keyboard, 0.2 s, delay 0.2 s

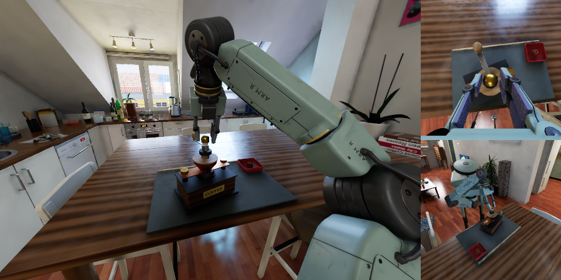R -15 127 420, -6 87 49, 99 -1 13, 36. Base. Head 13 19. Camera 352, 0 32 95, 100 0 0

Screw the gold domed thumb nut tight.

> d1 w1 q25
